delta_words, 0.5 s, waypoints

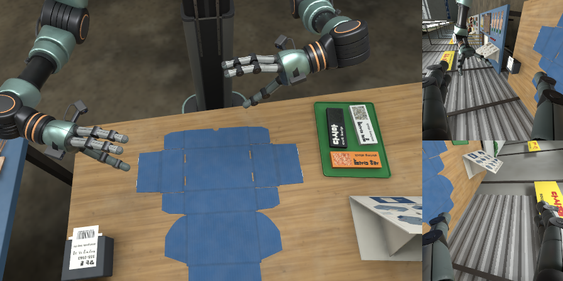R -210 510 220, 92 27 -27, 26 -96 -7, 126, tips 0 -75 146, 12 74 147, -12 74 147. L 38 503 376, -93 31 -19, 31 95 6, 126, tips 0 75 145, 12 -74 147, -12 -74 147. Base. Camera 922, -5 90 44, 100 5 0

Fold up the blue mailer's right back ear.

R right 8 down 3 near 8 tipaway 0t500500500i500500500m500500500 L right 7 down 4 near 8 tipaway 0t500500500 B496499489
